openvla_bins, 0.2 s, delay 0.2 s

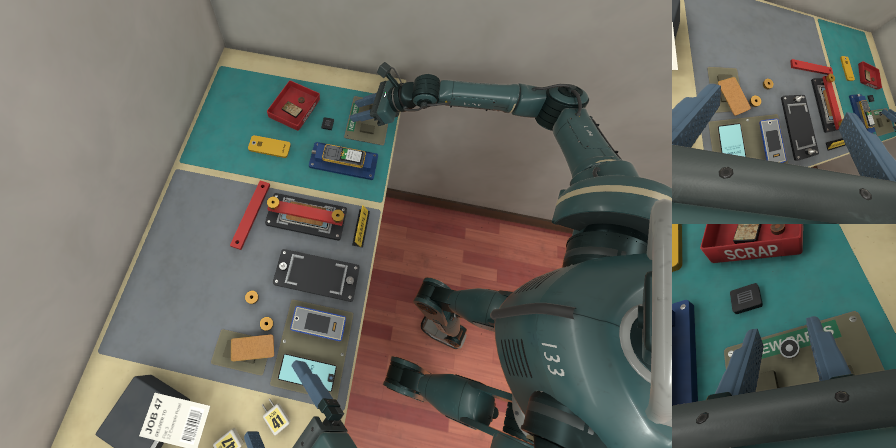R 60 -317 979, -75 1 66, 29 -89 34, 42. L -79 247 475, -52 -39 76, 55 -83 -5, 110. Base. Camera 841, 2 -35 -94

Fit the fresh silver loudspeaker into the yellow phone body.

128 129 133 128 128 128 68 128 128 128 128 128 128 255 128 128 128
